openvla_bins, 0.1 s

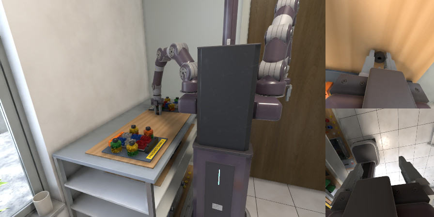R 689 -61 1036, 5 95 31, 92 7 -38, 94. L -37 37 1397, 5 95 31, -93 -6 36, 28. Base. Camera 494, -5 -95 -31

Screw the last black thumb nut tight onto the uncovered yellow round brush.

128 128 128 128 128 128 255 127 116 124 128 128 128 0 128 128 128
